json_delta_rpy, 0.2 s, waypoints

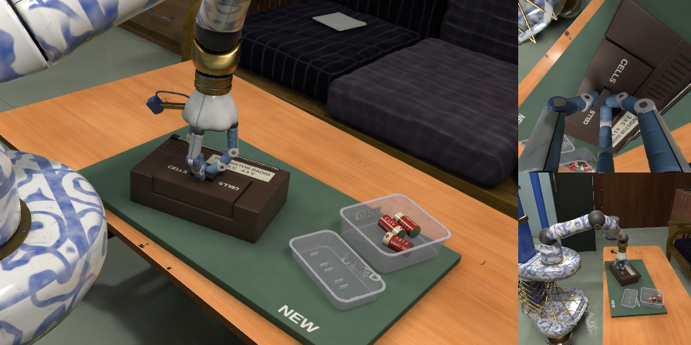R 476 246 546, -4 -3 -100, 79 61 -5, 9, tips 0 -18 146, 8 6 143, -7 6 143. Base. Camera 29 -635 1164, 45 72 -53, 87 -48 10

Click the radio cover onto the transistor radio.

{"arm": {"position": {"x": -0.5, "y": 0.0, "z": -9.1}, "rotation": {"roll": 0.0, "pitch": -0.1, "yaw": 0.0}, "grip": 0.00, "thumb": {"thumb_x": 0.0, "thumb_y": 21.0, "thumb_z": -11.9}, "index": {"index_x": -2.3, "index_y": -14.8, "index_z": -6.0}, "middle": {"middle_x": 3.0, "middle_y": -16.1, "middle_z": -6.1}}, "base": {"forward": 0.1, "left": 0.0, "turn_left": 0.0}}
